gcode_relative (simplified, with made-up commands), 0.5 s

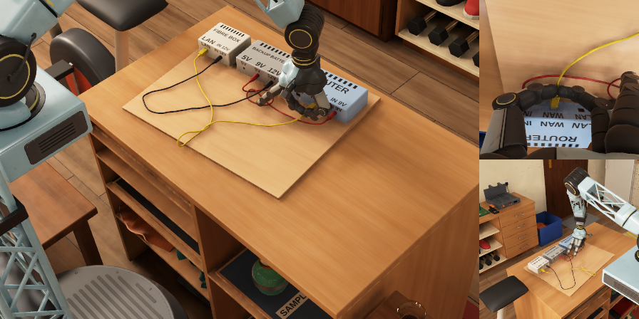R 715 -190 33, 0 3 -100, -19 98 3, 0, tips 0 -15 158, 30 115 165, 0 5 160, -30 112 167. Camera -302 -1199 1380, 42 54 -72, 73 -68 -8

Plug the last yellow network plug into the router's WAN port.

G91 G1 X4.7 Y-0.9 Z0.7
M100 (thumb) 0.0 2.6 -0.6
M100 (index) 0.0 -10.4 6.8
M100 (middle) 0.0 -3.6 -2.5
M100 (ring) 0.0 -4.4 3.4
